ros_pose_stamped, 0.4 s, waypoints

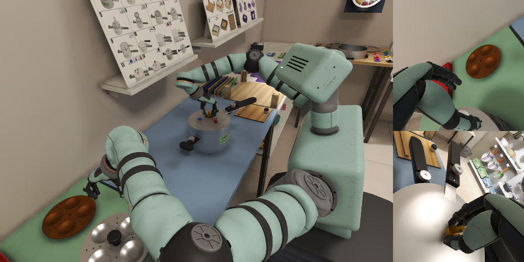R 536 -196 156, 0 0 -100, -84 -54 0, 15, tips 12 24 104, 20 50 106, 5 52 105. L 542 385 217, 0 0 -100, -91 -41 0, 59, tips 12 -4 104, 18 -75 105, 3 -76 105. Base. Camera 113 611 685, 44 -70 -56, -87 -49 -5
right_pose: {position: {x: 0.5365, y: -0.1958, z: 0.1564}, orientation: {x: -0.878, y: 0.479, z: 0.001, w: 0.001}}
right_gripper: {position: 0.0147}
right_thumb: {thumb_x: 0.0123, thumb_y: 0.0235, thumb_z: 0.1044}
right_index: {index_x: 0.0201, index_y: 0.0497, index_z: 0.1056}
right_middle: {middle_x: 0.0048, middle_y: 0.0520, middle_z: 0.1049}
left_pose: {position: {x: 0.5423, y: 0.3849, z: 0.2168}, orientation: {x: -0.841, y: 0.541, z: 0.000, w: 0.001}}
left_gripper: {position: 0.0592}
left_thumb: {thumb_x: 0.0125, thumb_y: -0.0037, thumb_z: 0.1041}
left_index: {index_x: 0.0180, index_y: -0.0755, index_z: 0.1053}
left_middle: {middle_x: 0.0033, middle_y: -0.0756, middle_z: 0.1050}
base: {forward: 0.0000, left: 0.0000, turn_left: 0.000}

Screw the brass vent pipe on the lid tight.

right_pose: {position: {x: 0.5361, y: -0.1964, z: 0.1562}, orientation: {x: -0.612, y: 0.791, z: 0.001, w: -0.002}}
right_gripper: {position: 0.0005}
right_thumb: {thumb_x: 0.0144, thumb_y: 0.0348, thumb_z: 0.1014}
right_index: {index_x: 0.0194, index_y: 0.0438, index_z: 0.1038}
right_middle: {middle_x: 0.0050, middle_y: 0.0470, middle_z: 0.1029}
left_pose: {position: {x: 0.5422, y: 0.3846, z: 0.2169}, orientation: {x: -0.841, y: 0.541, z: 0.001, w: 0.001}}
left_gripper: {position: 0.0593}
left_thumb: {thumb_x: 0.0124, thumb_y: -0.0034, thumb_z: 0.1041}
left_index: {index_x: 0.0179, index_y: -0.0756, index_z: 0.1053}
left_middle: {middle_x: 0.0033, middle_y: -0.0758, middle_z: 0.1050}
base: {forward: 0.0000, left: 0.0001, turn_left: 0.000}
